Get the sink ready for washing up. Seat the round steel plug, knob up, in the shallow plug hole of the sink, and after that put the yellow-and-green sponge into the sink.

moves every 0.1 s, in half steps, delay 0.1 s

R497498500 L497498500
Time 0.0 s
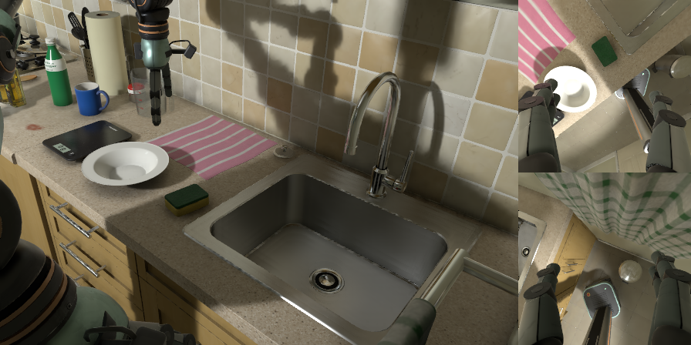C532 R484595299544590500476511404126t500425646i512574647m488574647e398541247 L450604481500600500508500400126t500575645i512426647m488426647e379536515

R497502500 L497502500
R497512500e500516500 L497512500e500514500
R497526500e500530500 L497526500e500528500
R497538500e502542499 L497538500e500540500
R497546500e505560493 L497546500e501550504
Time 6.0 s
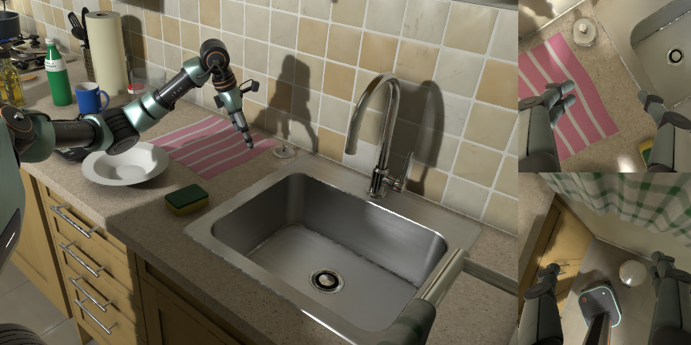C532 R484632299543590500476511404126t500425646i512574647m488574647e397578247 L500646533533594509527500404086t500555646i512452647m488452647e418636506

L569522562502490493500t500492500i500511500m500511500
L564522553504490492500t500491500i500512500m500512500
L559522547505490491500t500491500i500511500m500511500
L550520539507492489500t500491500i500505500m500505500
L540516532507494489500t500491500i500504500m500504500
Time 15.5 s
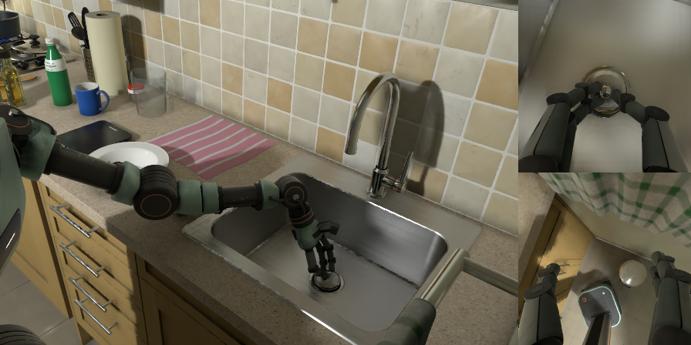C532 R484632299543590500476511404126t500425646i512574647m488574647e397578247 L551708462544588479457500410010t500518645i512488646m488493647e447647459

L493520504
L490528503t500482492i500519491m500507497
L488536505t500480491i500521490m500508497
L488536505t500478490i500519492m500516492
L487536503i500518492
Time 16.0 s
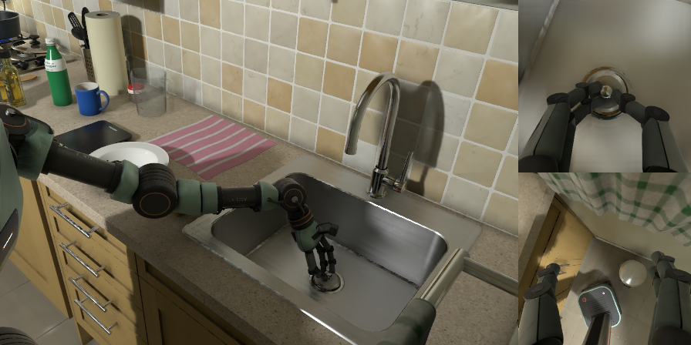C532 R483632298544590500476512404126t500425646i512574647m488574647e397578248 L551708463545587479456501410009t500518645i512489646m488494645e448646459

Lm500515493
hold
R501498504 L487530503
L491514502500500503500
L496498501500500500500
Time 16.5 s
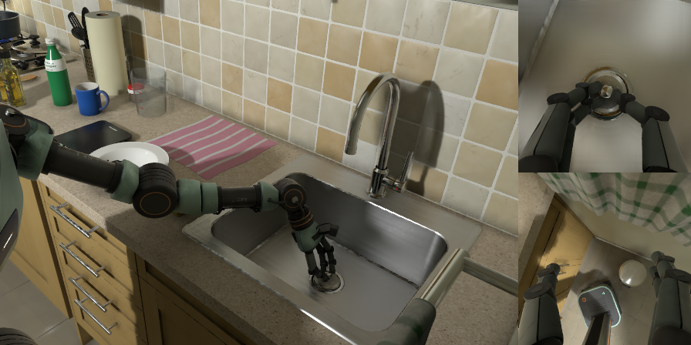C532 R483632298543590500476512404126t500425646i512574647m488574647e397578248 L551709463545587479456501410006t500517644i512488647m488498643e448647459

L497492503i500520490m500509496
L497492503i500522490m500501500
Lt500479490i500523489m500495503
hold
Lt500485493i500519492m500496503
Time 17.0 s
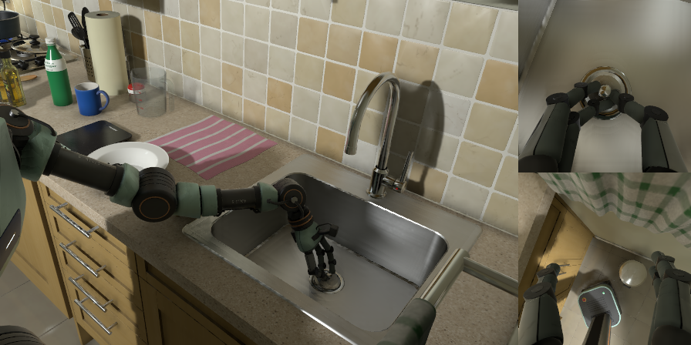C532 R484632299543590500476511404126t500425646i512574647m488574647e397578247 L551709462545587479456501410002t500515644i512486647m488505640e447649459

Lt500495498i500507498m500499501
Lt500501500i500499500m500499500
Lt500503500i500498500m500498500
Lt500503500i500497499m500496500
Lt500503499i500496499m500495500
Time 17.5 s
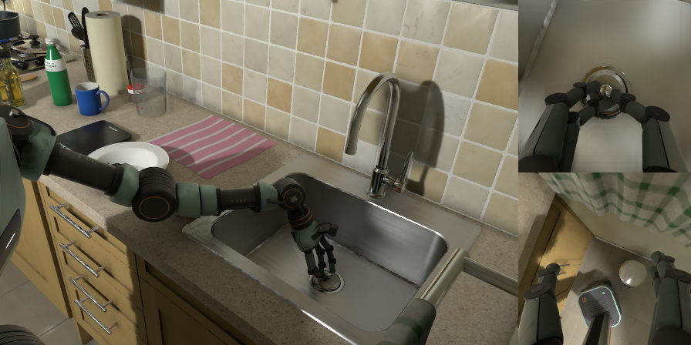C532 R484632299543590500476511404126t500425646i512574647m488574647e397578247 L551708463545587479456501410008t500519645i512484648m488504640e446649459

Lt500513500i500488499m500476504
Lt500521500i500483500m500473506
Lt500515501i500486500m500468506
Lt500506501
Lt500498500
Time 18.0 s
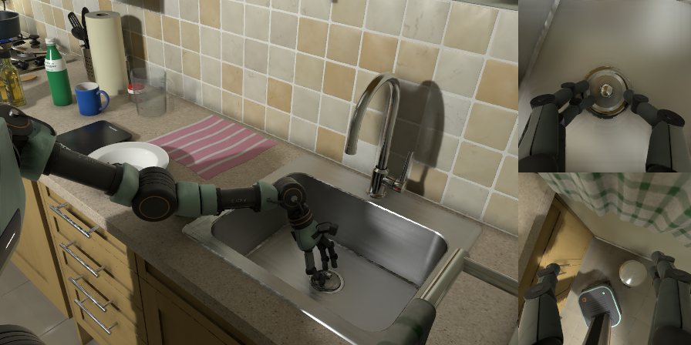C532 R484632299543590500476511404126t500425646i512574647m488574647e397578247 L551708463545587479456501410050t500537645i512468647m488472646e446649459

Lt500497500
hold
hold
hold
hold
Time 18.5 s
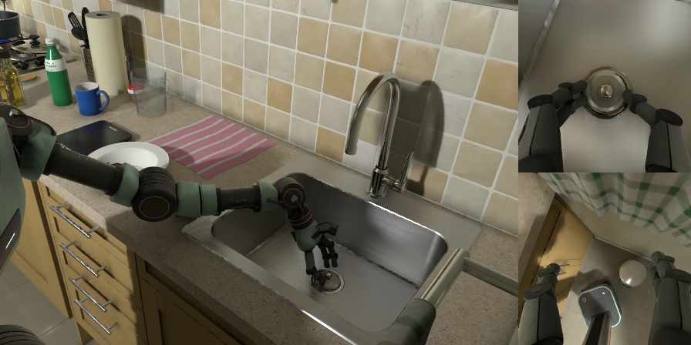C532 R484632299543590500476511404126t500425646i512574647m488574647e397578247 L551708463545587479456501410050t500534645i512467647m488467646e446649459

R497490500e502492499 L498490501e503486500
R497476500e502478499 L498474501e503472500
R497460500e500458503 L498458501e502460499
R496448501e496436508 L496448501e500458500
R496446501e495432509 L496446501e500456500
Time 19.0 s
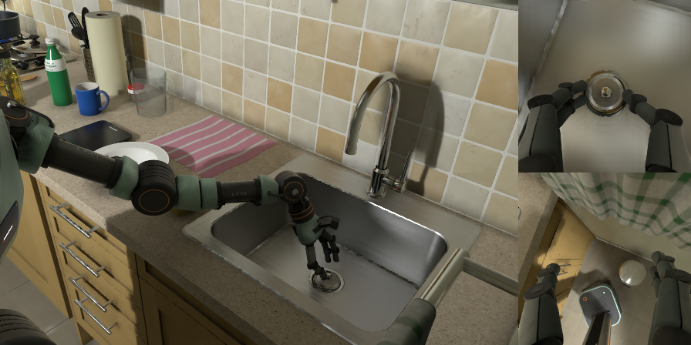C532 R484624299543590500476512404126t500425646i512574647m488574647e397570248 L551700463545587479456501410050t500534645i512467647m488467646e446642459

R496454501e498448504 L496454501e502456499
R497458500e501454502 L497458500e503456500
R497460500e501456502 L497458500e503456500
R497460500e503458500 L497458500e503454500
R496458501e503458500 L497458500e503454500
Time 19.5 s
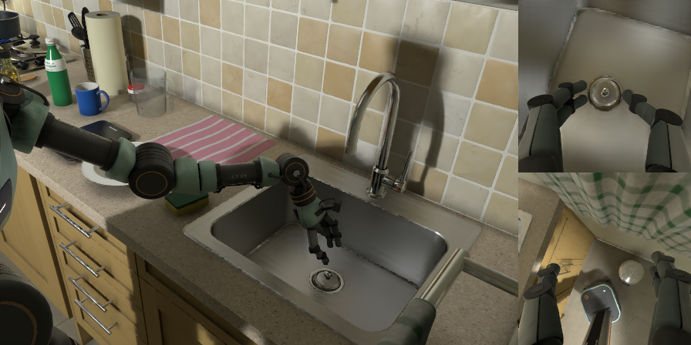C532 R484613299543590500476511404126t500425646i512574647m488574647e397558248 L551688463545587479456501410050t500534645i512467647m488467646e446631459

R496460501e503464497 L498462501e504454499
R496474501e508484494 L498474501e504456499
Re506496495 Le504472499
L497496500
hold
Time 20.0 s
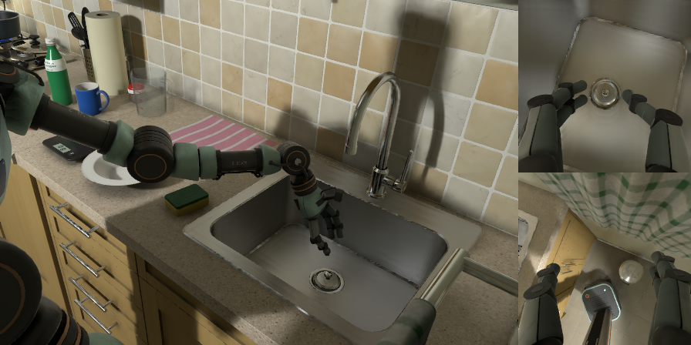C532 R484607299543590500476512404126t500425646i512574647m488574647e398554247 L551683463545587479456501410050t500534645i512467647m488467646e447623459

hold
hold
L477480516498492507500t500506500i500494499m500494500
L459464532497486515500t500514500i500486499m500485500
L442454543495482519500t500518500i500482500m500482500
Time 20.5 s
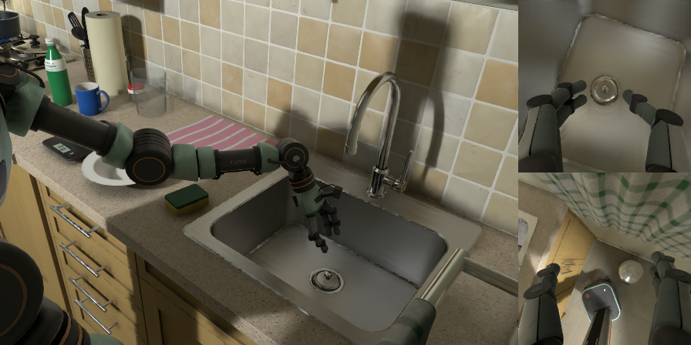C532 R484607299543590500476511404126t500425646i512574647m488574647e398554247 L547680466541589481461498408059t500539645i512462646m488462647e444626461

L431448549492478522500
L426444548491474520500
L424442547491474518500
L423444545491474515500
L420446545492474512500
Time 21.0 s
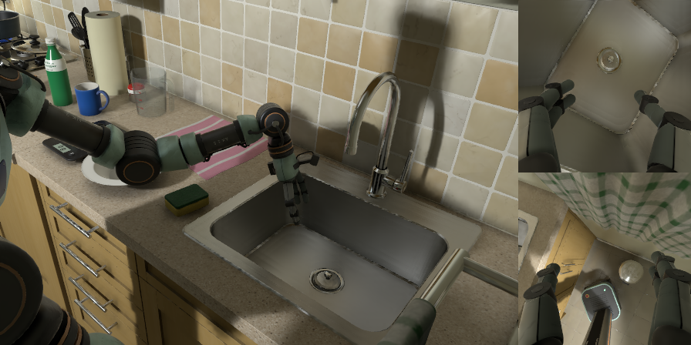C532 R484607299543590500476511404126t500425646i512574647m488574647e398554247 L527665478531593482485486402086t500552645i512449647m488449646e434633472

L417448540492472509500
L414450534492470506500
L409456528495468504500
L406462521498468504500
L407472507503468503500
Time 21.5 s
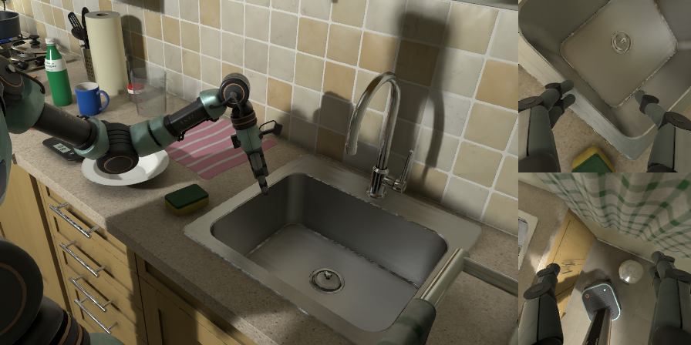C532 R484607299543590500476511404126t500425646i512574647m488574647e398554247 L503653486531594487514482403087t500553645i512449647m488449646e415635489

L408480495507466502500
L408490485508466501500
L408496483511468501500
L410502478513468503500
L408504477511468504500
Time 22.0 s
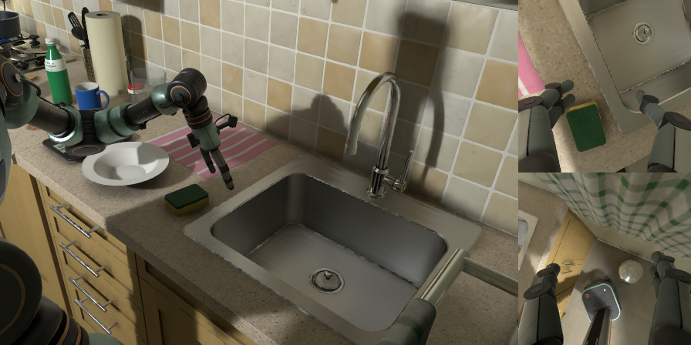C532 R483607299543590500476511404126t500425646i512574647m488574647e397553247 L479651483531595506543492410087t500553645i512449647m488449646e394633501

L411506477511470504500
L419506481508474504500
L428506484505476503500
L441504489505482503500
L466502494503490503500
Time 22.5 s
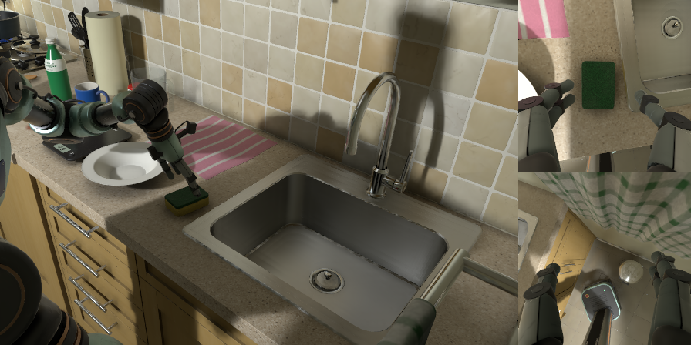C532 R483607299543590500476511404126t500425646i512574647m488574647e398553247 L458653478525595520563500423087t500553645i512449647m488449646e382630505

hold
hold
L500500500500500500500
hold
L498498501
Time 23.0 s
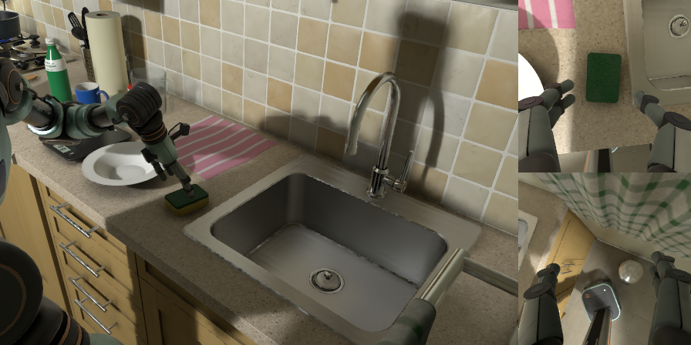C532 R484607299543590500476511404126t500425646i512574647m488574647e398553247 L457653477524595521565500424087t500553645i512449647m488449646e382631504

hold
L500502503t500494500i500503500m500505500
L502520509i500504500
L507542515i500504500m500505500
L511550517500502500500t500501500i500500499m500501500
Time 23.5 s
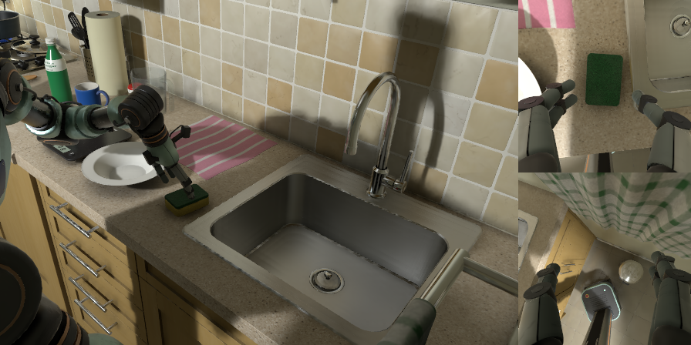C532 R484607299543590500476511404126t500425646i512574647m488574647e398553247 L459659480524595521565500424077t500547645i512452647m488453646e380631504

L510548515t500495500i500504500m500505500
L509538511t500501500i500502500m500501500
L506528508t500495500i500506500m500506500
L503514503t500501500i500501500m500499500
hold
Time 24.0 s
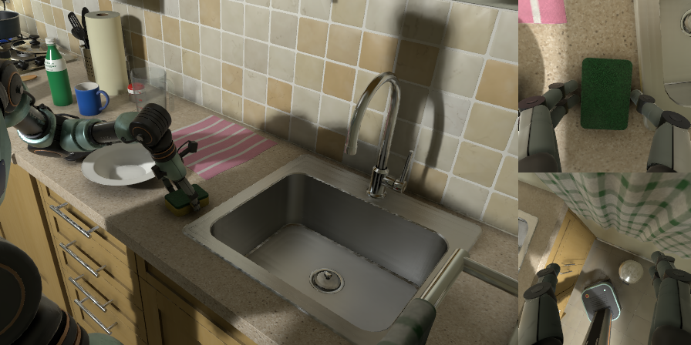C532 R484607299543590500476511404126t500425646i512574647m488574647e398553247 L461667482524595521564500423071t500545645i512456647m488457646e377636499

hold
hold
Lt500496500i500504500m500505500
Lt500488500i500512500m500512500
Lt500488500i500512500m500512500
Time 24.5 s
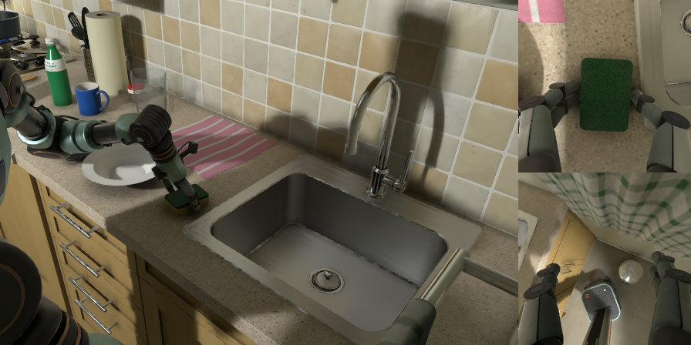C532 R484607299543590500476511404126t500425646i512574647m488574647e398553247 L461667482524595521564500423067t500543645i512458647m488459646e377636499

Lt500493500i500507500m500506500
Lt500495499i500504499m500504499
Lt500489498i500508499m500508499
Lt500485497i500511498m500511498
L497490500m500511499
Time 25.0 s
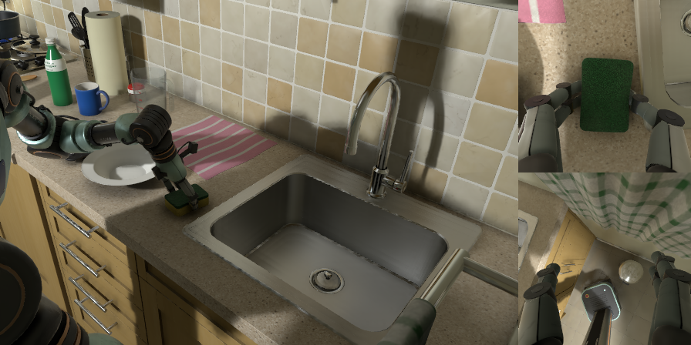C532 R484607299543590500476511404126t500425646i512574647m488574647e398553247 L461667482524595521564500423049t500533645i512467646m488467646e377636499

L497480500t500487498i500511499m500511499
L498468501t500488498i500510499m500511499
L498456501t500490498
L498450501t500493499i500507499m500507499
L497454500t500496499i500505499m500505499
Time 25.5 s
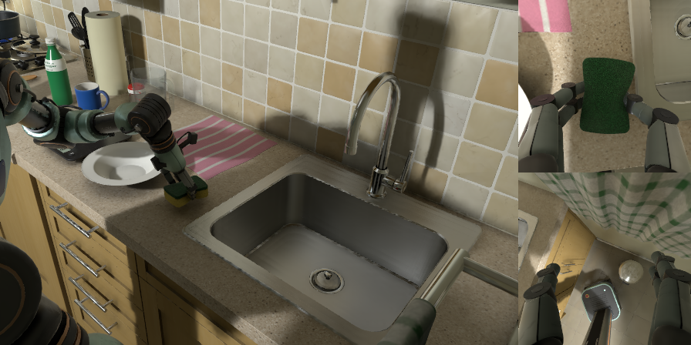C532 R484607299543590500476511404126t500425646i512574647m488574647e398553247 L461658482525595521564500423038t500527644i512472646m488473646e380630505

L497472500t500497500i500504500m500503500
Lt500498500i500503500m500502500
Lt500498500i500502500
Lt500498500m500502500
hold
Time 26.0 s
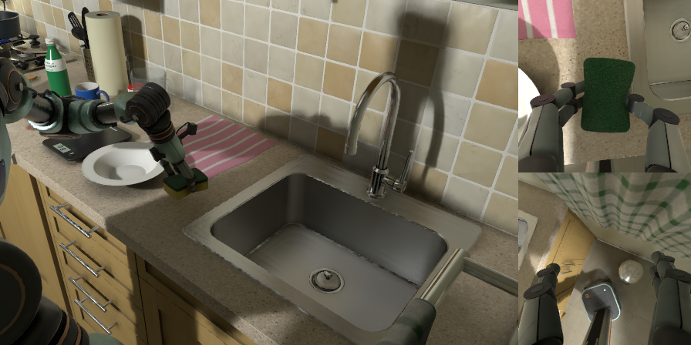C532 R484607299543590500476511404126t500425646i512574647m488574647e398553247 L461655482524595521564500423043t500531646i512470647m488471647e382627506

Li500502500
Lt500497499m500503499
hold
L499498498m500503499
hold
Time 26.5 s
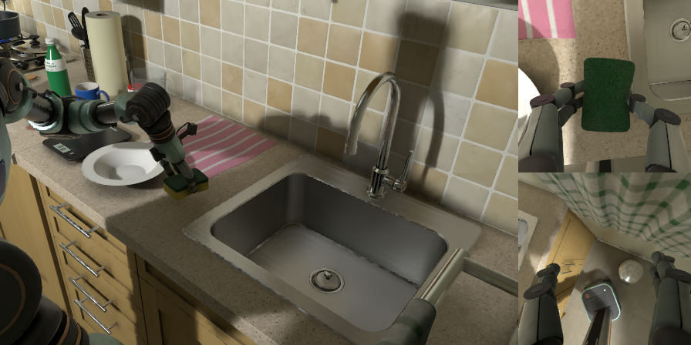C532 R484607299543590500476511404126t500425646i512574647m488574647e398553247 L461655482524595521564500423047t500533646i512469647m488470647e382628506

hold
hold
L518488500496512498500t500496500
L541476500493524498500
L561470499490530498500
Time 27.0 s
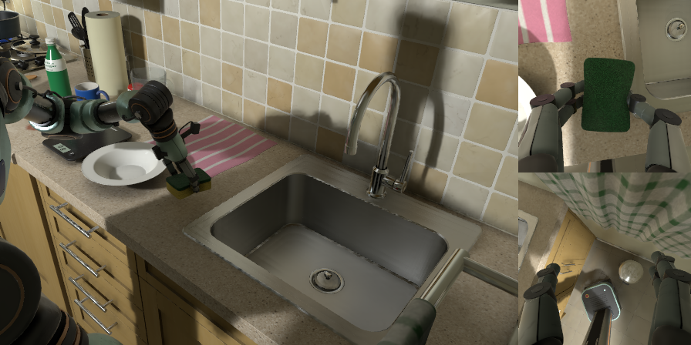C532 R483607299543590500476511404126t500425646i512574647m488574647e398553247 L465653482527595516557498418047t500534646i512469647m488469647e385628506

L571472498487532497500
R499498498 L577476499485532497500
L578482500485532497500
L578490500483532498500
L577496499484532500500
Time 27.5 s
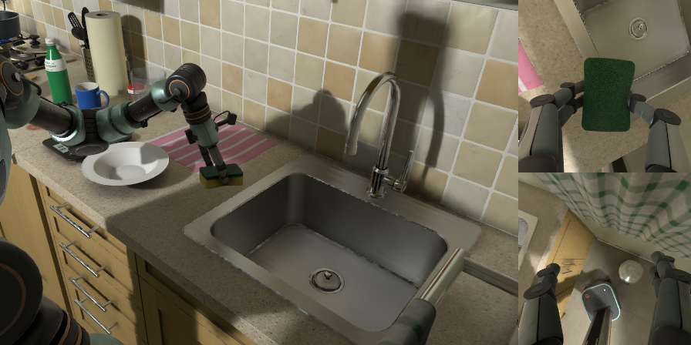C532 R484607299543590500476511404126t500425646i512574647m488574647e398553247 L487647481530595494530484406048t500534646i512469647m488469647e403634497

L577506493486534499500
L578516488487534500500
L574532480492534499500
L572548471496536498500
L559566464503534497500
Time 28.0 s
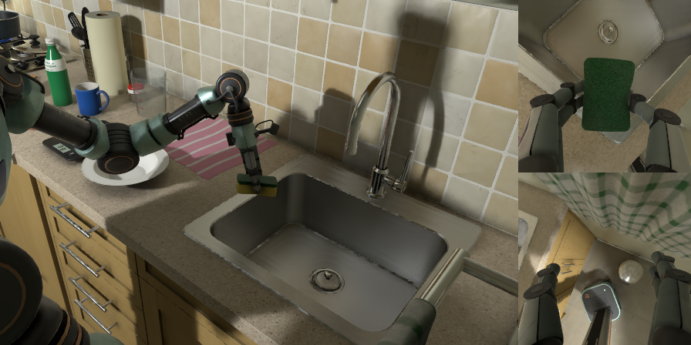C532 R484607299543590500476511404126t500425646i512574647m488574647e398554247 L508654477524594475499474403048t500534646i512469647m488469647e424635482

L548582461506534495500
L533590465509530492500
L522596467512528490500
L511602470512526490500
L506602472512526490500
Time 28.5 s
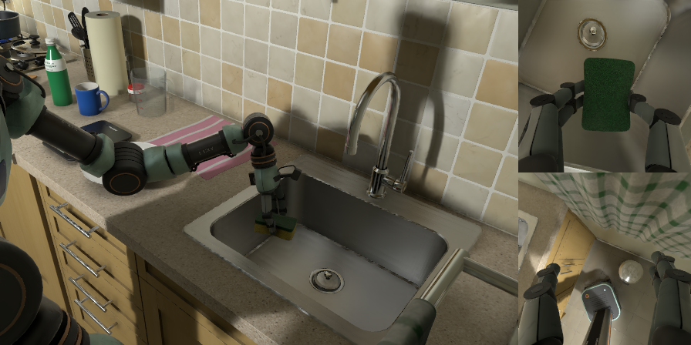C532 R484607299543590500476511404126t500425646i512574647m488574647e397554247 L518683466522595476467484407048t500534646i512469647m488469647e428640467

L501600476514524489500
L496592480512522490500
L493580485511518491500
L491568489510516490500
L492552494508512491500
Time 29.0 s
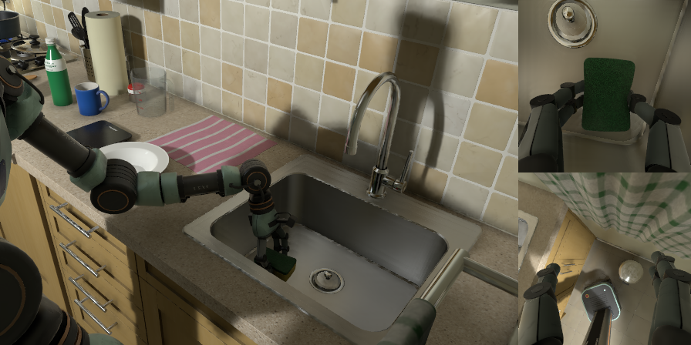C532 R484607299543590500476511404126t500425646i512574647m488574647e397554247 L517704462526595482451496413048t500534646i512469647m488469647e423646459

L493538495506508495500
L496520498503504497500
hold
hold
hold
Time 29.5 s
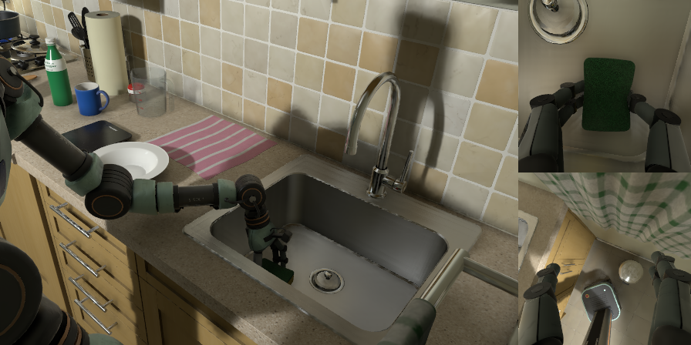C532 R484607299543590500476511404126t500425646i512574647m488574647e397554247 L517709461527595483447500415048t500534646i512469647m488469647e422647458

hold
hold
hold
L497496503
hold
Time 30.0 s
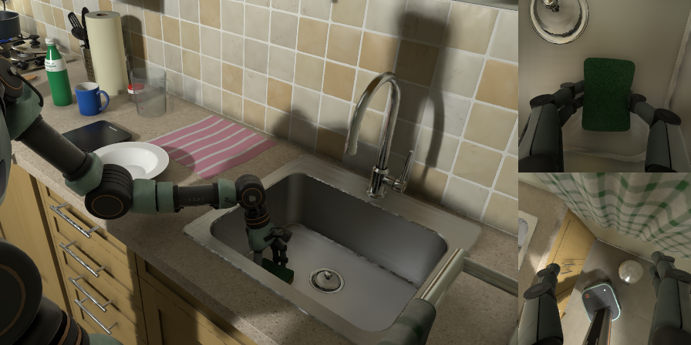C532 R484607299543590500476511404126t500425646i512574647m488574647e397554247 L517709461527595483447500415048t500534646i512469647m488469647e422647458

hold
hold
Lt500497499i500501499m500501499
Lt500503500i500495500m500495500
Lt500510500i500488500m500488500
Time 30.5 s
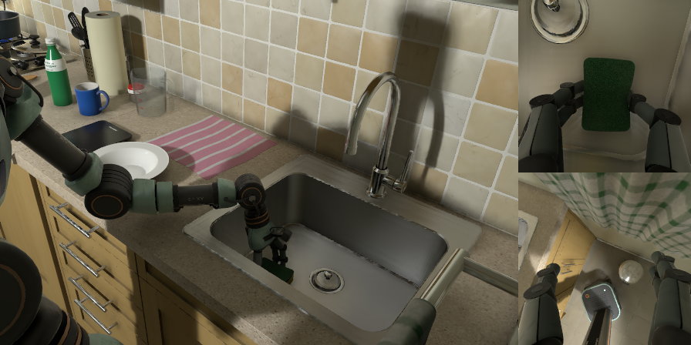C532 R484607299543590500476511404126t500425646i512574647m488574647e397554247 L516709461527595483447500415051t500535646i512467647m488467647e422647458

Lt500511500i500487500m500487500
Lt500510499i500489499m500488499
Lt500505499i500494499m500494499
Li500498500m500498500
hold
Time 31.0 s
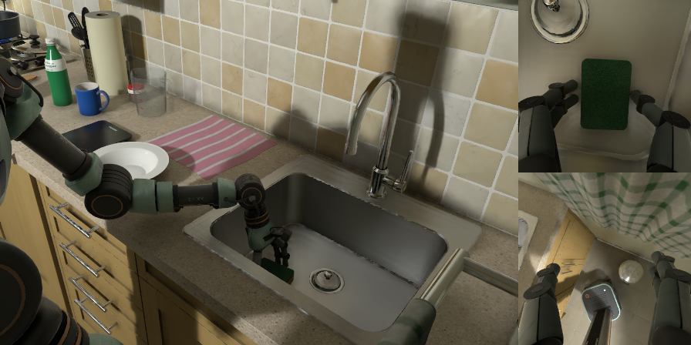C532 R484607299543590500476511404126t500425646i512574647m488574647e397554247 L516709461527595483447500415076t500547645i512454647m488454646e422647458

L504488502
L511466504497500503500i500501500
L516442510497498503500
L520424515499496498500
L520414518500496497500
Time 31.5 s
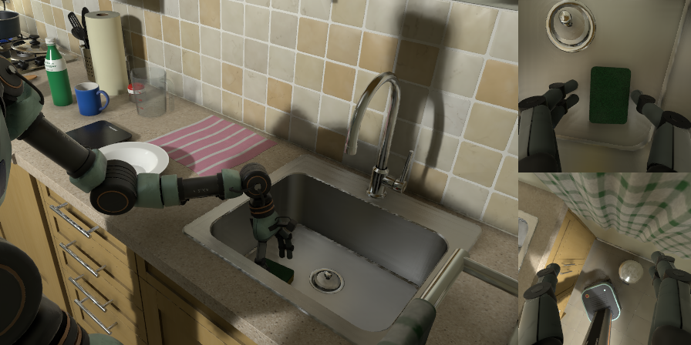C532 R484607299543590500476511404126t500425646i512574647m488574647e397554247 L520698463527595483449499414075t500547645i512454647m488454647e425645460

L516408523502494496500
L513406528503494495500
L509408529503496497500
L506416526500496500500
L503426526498496501500
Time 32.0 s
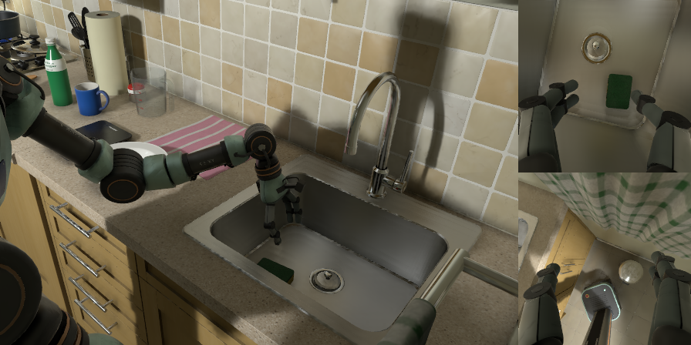C532 R484607299543590500476511404126t500425646i512574647m488574647e397554247 L524673470531594486453502412075t500547645i512454647m488454647e430639466

L501442520498498504500
L501450517500498503500
L499466511
L497484505498500501500
hold
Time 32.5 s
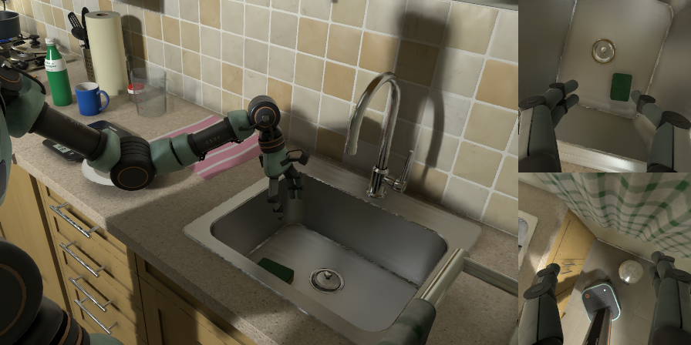C532 R484607299543590500476511404126t500425646i512574647m488574647e397554247 L524663474529595485454500411075t500547645i512454647m488454647e433635469

hold
hold
hold
hold
L497500500
